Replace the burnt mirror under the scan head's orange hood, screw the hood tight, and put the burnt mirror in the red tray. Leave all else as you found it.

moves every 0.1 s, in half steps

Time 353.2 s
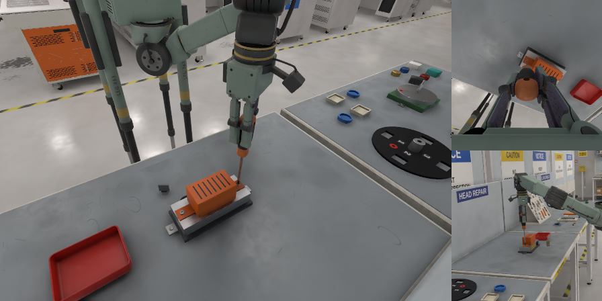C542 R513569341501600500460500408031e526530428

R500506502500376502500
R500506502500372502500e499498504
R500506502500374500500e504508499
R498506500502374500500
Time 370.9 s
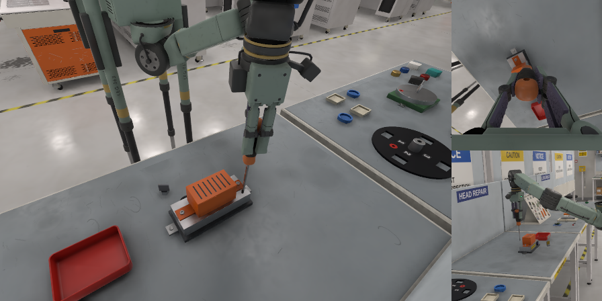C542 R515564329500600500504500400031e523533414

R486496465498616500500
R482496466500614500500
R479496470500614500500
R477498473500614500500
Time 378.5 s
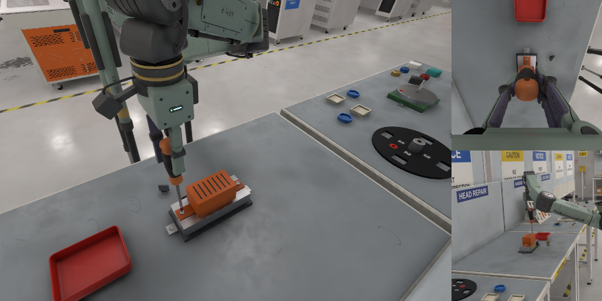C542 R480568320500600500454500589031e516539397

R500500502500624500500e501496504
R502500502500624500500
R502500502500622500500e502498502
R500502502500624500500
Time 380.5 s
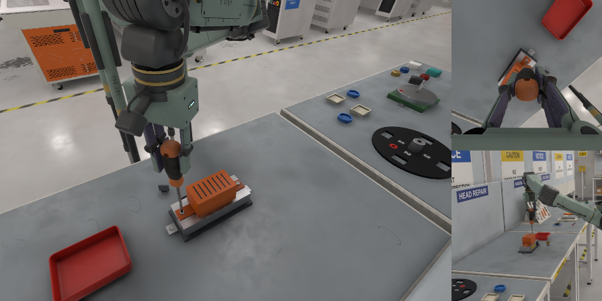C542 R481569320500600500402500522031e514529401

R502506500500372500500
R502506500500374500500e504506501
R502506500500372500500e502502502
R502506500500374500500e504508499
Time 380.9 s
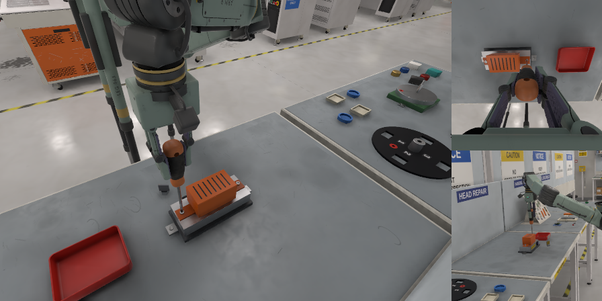C542 R481569320500600500421500439031e514530401

R502506500500374500500e504502503
R502506500500374500500e501498504
R500506502500372500500e504506501
R500506502500374500500e504504501
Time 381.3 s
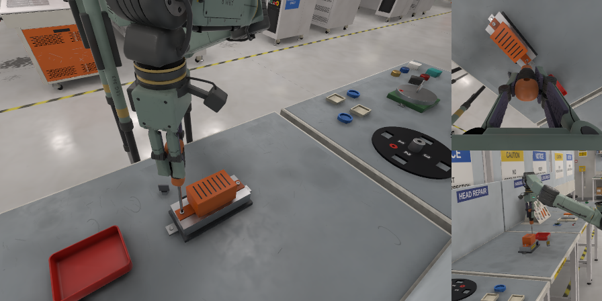C542 R481569321500600500496500400031e514530402

R500506500500374500500
R500506500500382500500e494484509
R500506500500420500500
R500506500500468500500
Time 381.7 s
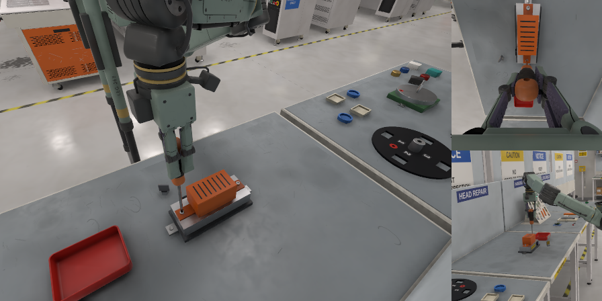C542 R481569321500600500558500419031e514528403

hold
hold
R500498498
R500490498500506500500
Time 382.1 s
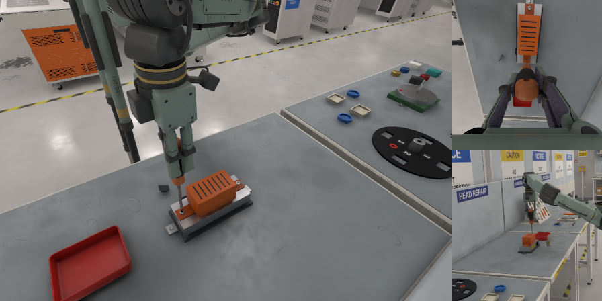C542 R481569321500600500559500419031e514527403

R500488498500546500500
R500494498500592500500
R500500498500618500500e513538484
R502500498500622500500
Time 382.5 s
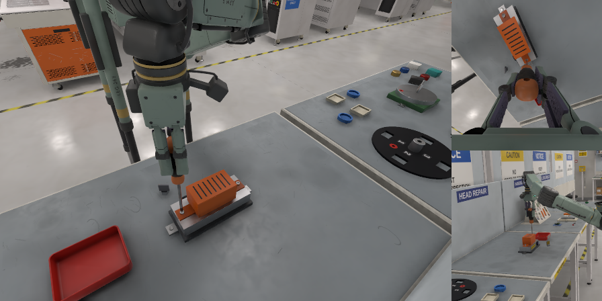C542 R481568320500600500499500400031e515531401

R500500498500624500500
R498500498500622500500
R498500498500622500500
R498500498500622500500
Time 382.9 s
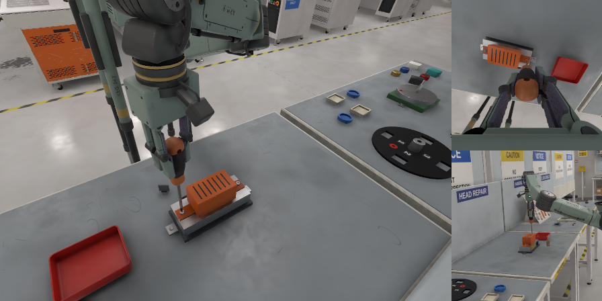C542 R481568320500600500423500436031e516537397

R498500500500624500500e501506496
R498500500500622500500
R498498502500624500500e499494504
R498500502500624502500e500498502
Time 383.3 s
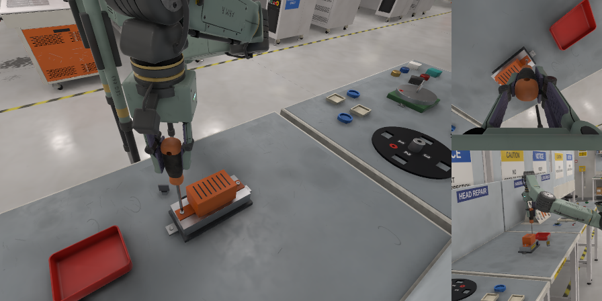C542 R481568320500600500402500517031e516539397

R500498502500622500500
R500500502500622500500e500496502
R498500502500626500500
R498500502500626500500e500494502
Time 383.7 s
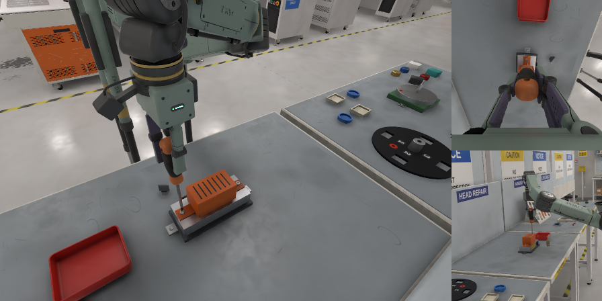C542 R480568320500600500450500586031e516538397

R500500502500624502500e500498500
R502500502500622500500
R502500502500622500500e500496502
R500500500500624500500
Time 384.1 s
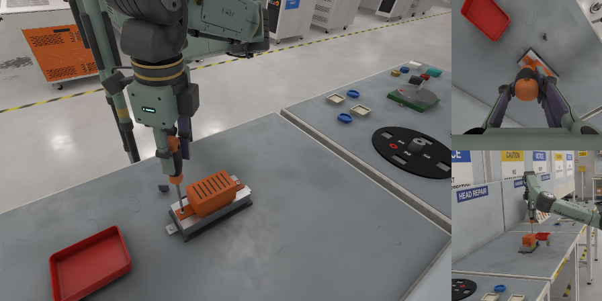C542 R481568321500600500533500594031e516539397

R500500502500622500500e500498500
R500504502500618500500e501496504
R502510502500576500500
R500512500500522500500
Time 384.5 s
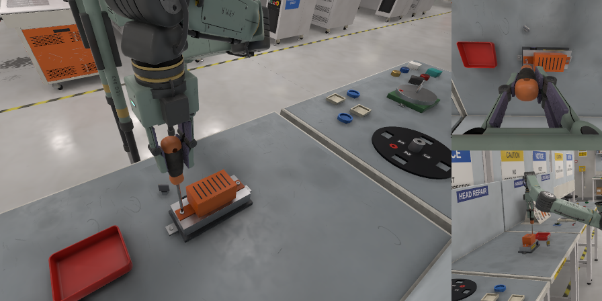C542 R481569321500600500584500555031e517538398

R500510498500458500500
R498506498502406500500
R498506498500380500500
R498506498500374500500e495480507
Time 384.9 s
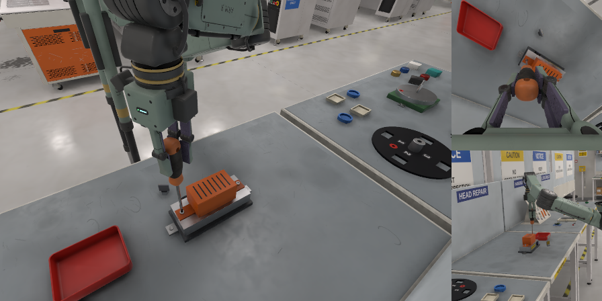C542 R480569321500600500535500594031e516535399

R498506498500374500500
R500506498502374500500
R500506498502372500500
R500506498500374500500e497492504
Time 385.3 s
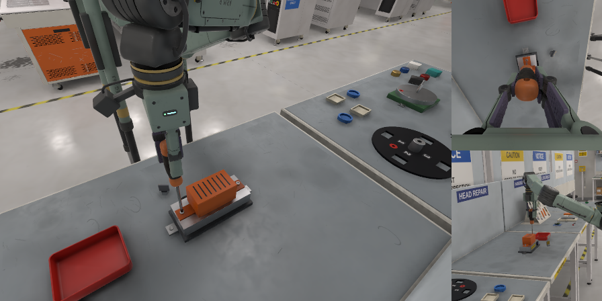C542 R480569320500600500450500587031e514530401

R500506498500374500500
R502506498500376500500e503508496
R502506498500374500500
R502506498500372500500e505510497
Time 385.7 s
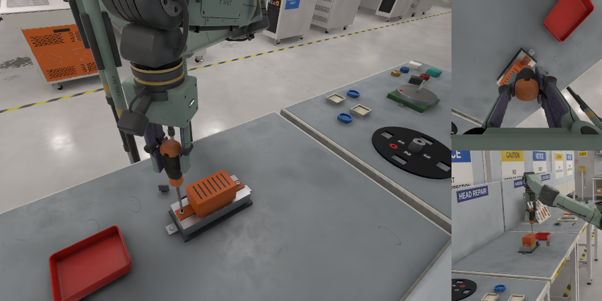C542 R481569320500600500402500519031e514530401

R502506500500374500500
R502506500500372500500e506510499
R502506500500372502500
R502506500500374502500e504506501
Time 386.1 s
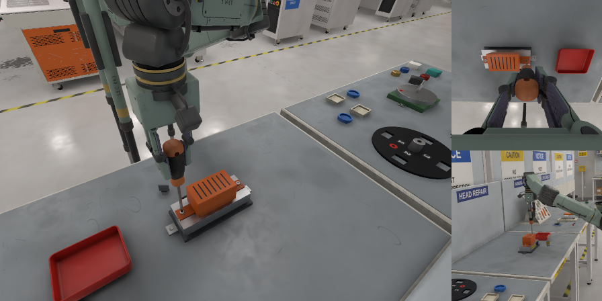C542 R481569320500600500423500436031e514530401

R502506500500374500500e502504500
R500506500500374500500e502502500
R500506500500376500500e504506499
R500506502500372500500e504504503
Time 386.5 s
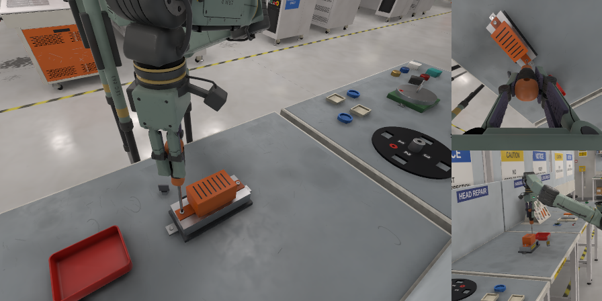C542 R481569320500600500500500400031e514530401

R500506500500372500500
R500506500500382500500
R500506500500422500500
R500506500500466500500
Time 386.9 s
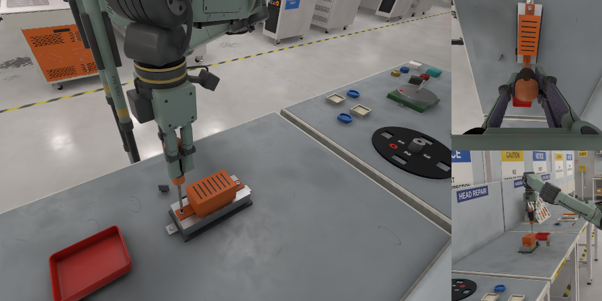C542 R481569321500600500561500421031e513526403

R500506500500492500500
hold
hold
R500498498
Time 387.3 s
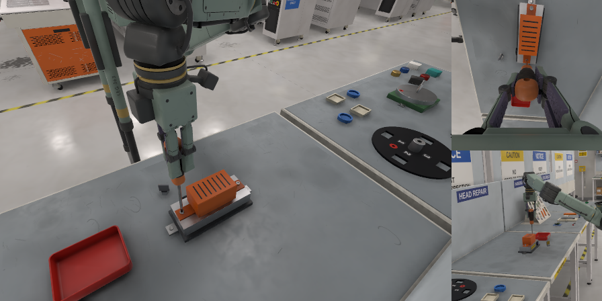C542 R481569321500600500562500422031e513526403

R500490498500508500500
R500488498500548500500
R500492500498592500500
R502500498500616500500
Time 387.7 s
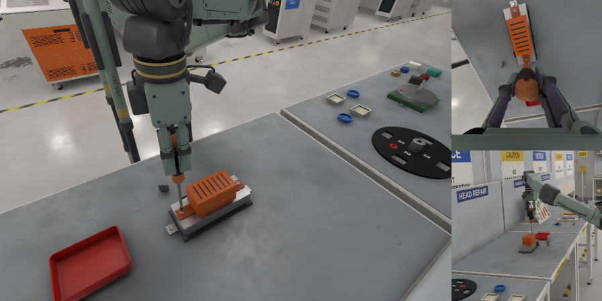C542 R481567321500600499524499403031e514528402

R500502498500622500500
R498500498500622500500e510538480
R498500498500622500500
R500500498500622500500
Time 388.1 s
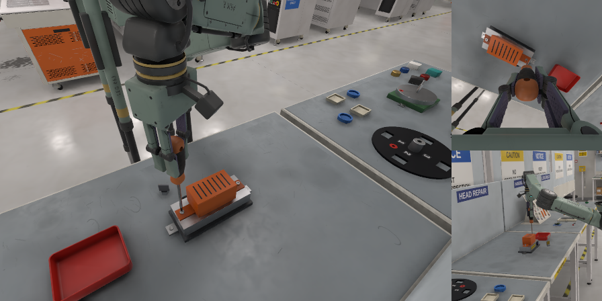C542 R481567320500600500442500419031e516535399

R500500498500622500500
R498500500500624500500e502516492
R498500500500624500500e498502498
R498500500500626500500
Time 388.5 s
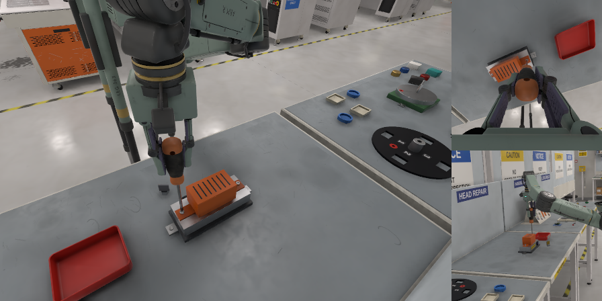C542 R481567320500600500400500492031e516538397

R498498500500622500500e498496502
R498500502500622500500
R498498502500624500500e500500500
R498500502500622502500e500494502
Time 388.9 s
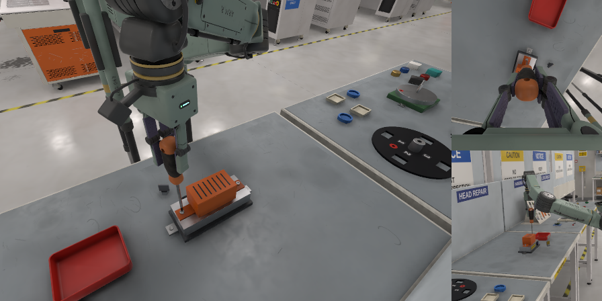C542 R481567320500600500429500571031e516539397

R498500502500624500500
R500500502500624500500e501496504
R500500502500624500500e500498500
R502498502500624500500e502502500
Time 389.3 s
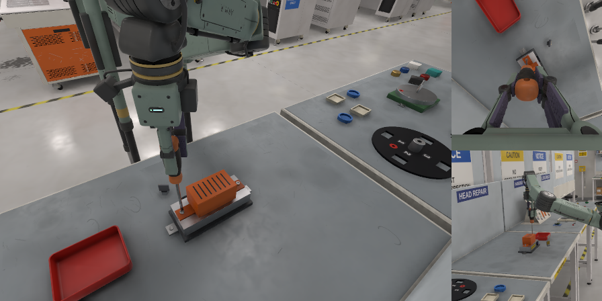C542 R480567320500600500509500600031e516538397

R502500502500624500500e501498504
R502502502500622500500
R500504502500616500500e502502500
R500510500500576500500e501496504
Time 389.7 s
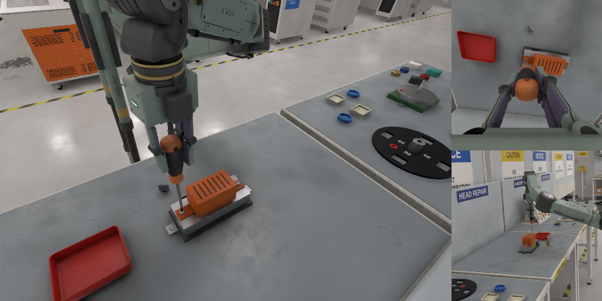C542 R481568321500600500579500561031e516539397

R500514500502522500500e498486508
R500510500500456500500e498482510
R498506500500408498500
R498506498502382500500e495484505
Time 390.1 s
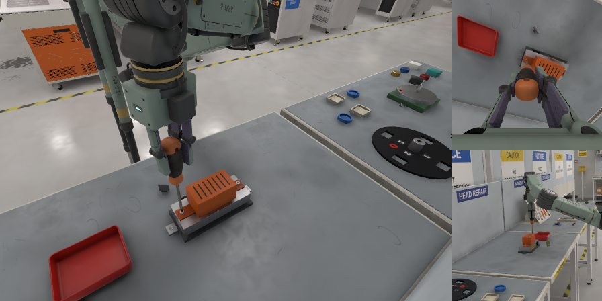C542 R480569321501600500553500585031e516535399

R500506498502376500500
R500506498502372500500
R500506498500374500500
R500506498500376500500e497490504
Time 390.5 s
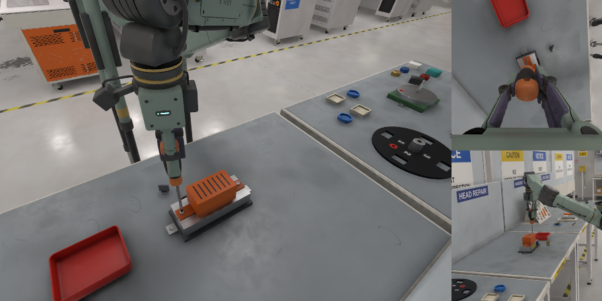C542 R480569320500600500468500595031e514530401

R500506498500374500500e498498500
R500506498502376500500e501508496
R502506498500376500500e502502500
R502506498500376500500e504508499
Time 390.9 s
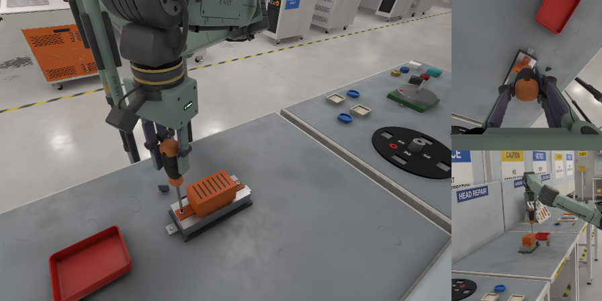C542 R481569320500600500407500537031e514530401

R502506498500372500500
R502506500500376500500e504506501
R502506500500374500500e506506503
R502506500500372500500e504506501
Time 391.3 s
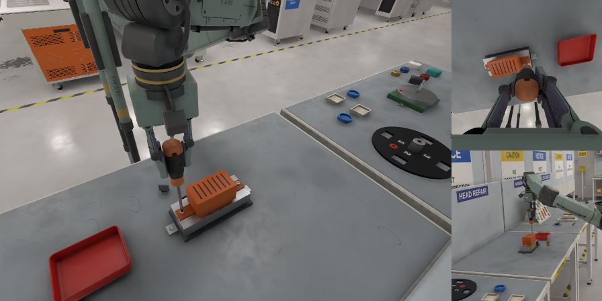C542 R481569320500600500412500453031e514530401

R502506500500372500500e502500502
R502506500500376500500e501498504
R502506500500376500500e501498504
R500506500500372500500e504504503
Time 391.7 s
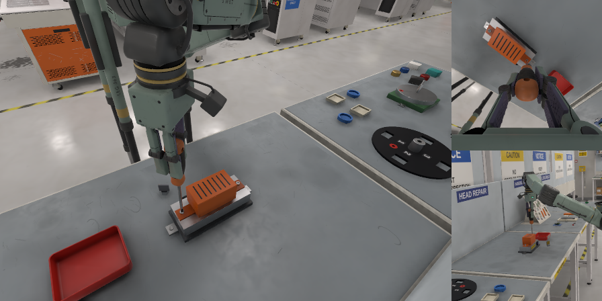C542 R481569320500600500479500402031e514529402

R500506502500376500500e504502503
R500506502500372500500e504506501
R500506500500380500500
R500506500500424500500
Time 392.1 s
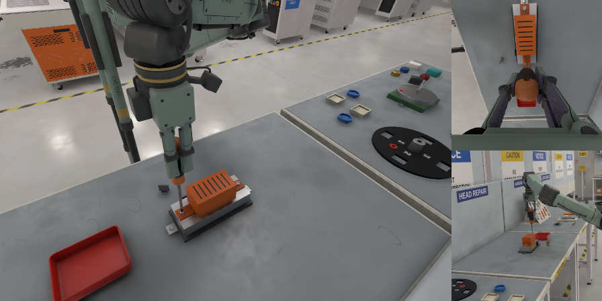C542 R481569321500600500558500418031e514529402

R500506500500466500500
hold
hold
R500498498
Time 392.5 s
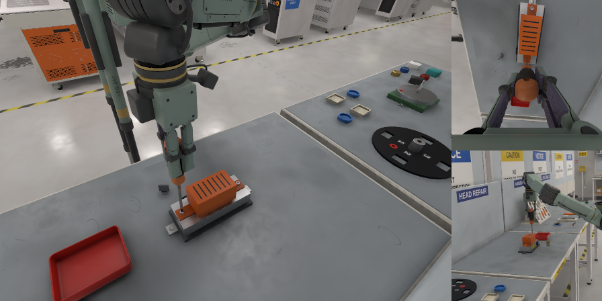C542 R481569321500600500563500422031e514528403

R500490498500508500500
R500488498500548500500
R500492500500592500500
R500500498500616500500
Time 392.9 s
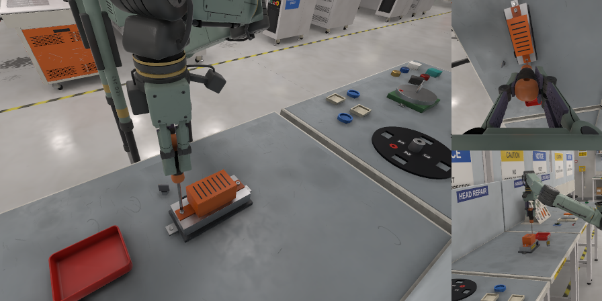C542 R481567321500600500525500403031e514530401

R502502498500622500500e512538482
R500500498500622500500
R500500498500624500500
R498500498500622500500
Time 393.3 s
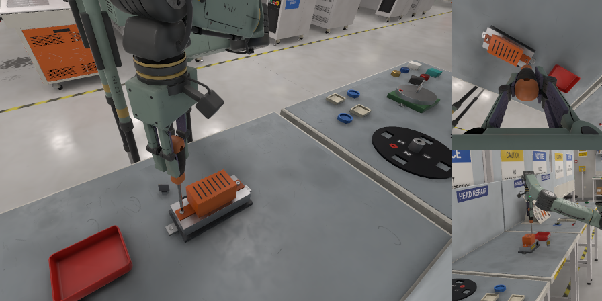C542 R481567320500600500442500419031e516536398

R498500500500624500500e501512494
R498500498500622500500e498502498
R498500500500622500500
R498500500500622500500e500498502
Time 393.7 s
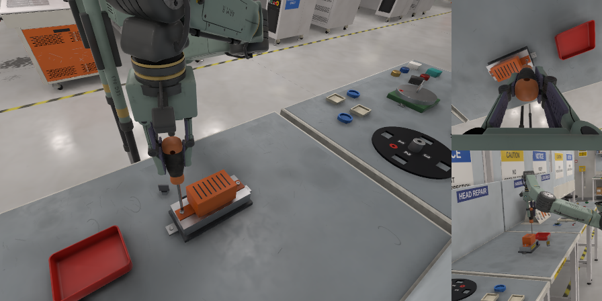C542 R481567320500600500400500491031e516539396

R498500500500622502500
R498498502500624502500e500496502
R498500502500624500500e500496502
R500500502500624500500
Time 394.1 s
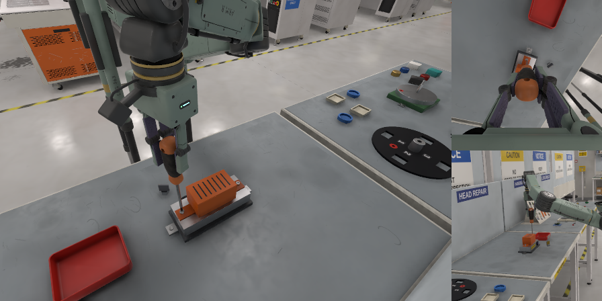C542 R481567320500600500429500570031e516538397

R500498500500622500500e500496502
R500500500500622500500
R500498502500624500500e500498502
R500500502500622502500e501496504
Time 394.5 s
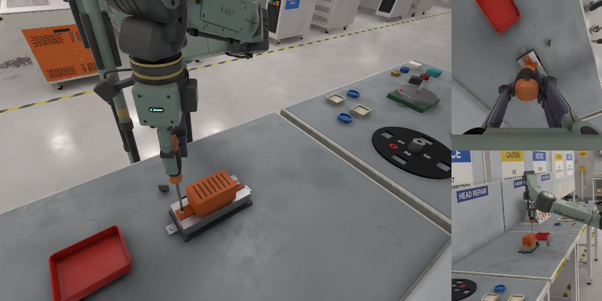C542 R481567320500600500508500600031e516539397

R500500502500622500500
R500500502500624500500e501496504
R500504502500616500500e501498504
R502508502500576500500
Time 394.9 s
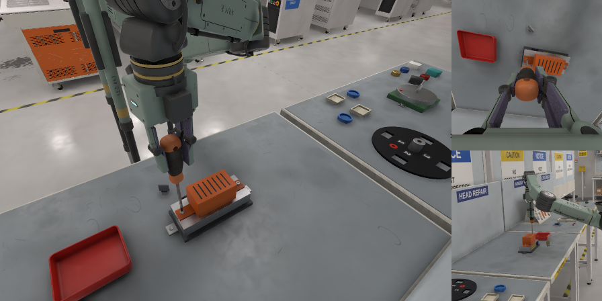C542 R481568321500600500578500562031e516538397

R500514500500522500500
R500512498500458500500
R498506500500408500500
R498506498500380500500
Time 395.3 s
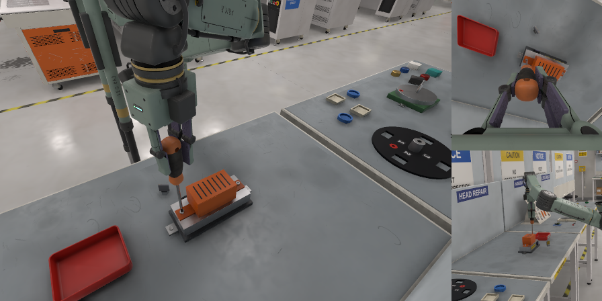C542 R480569321500600500552500585031e516537398

R498506498500376500500
R501506496502372500500e495482507
R500506498500376500500
R500506498500376500500
